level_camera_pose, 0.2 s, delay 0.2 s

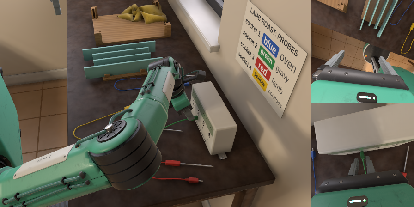R 108 684 688, 42 90 10, 23 0 -97, 23. L -368 461 1030, 0 100 0, 39 0 -92, 110. Camera 748, 0 68 73, 100 0 0
R527671422542590510523500403023 L408615508500600500539500408110

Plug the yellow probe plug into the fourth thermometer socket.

R507668432540590515534500406023
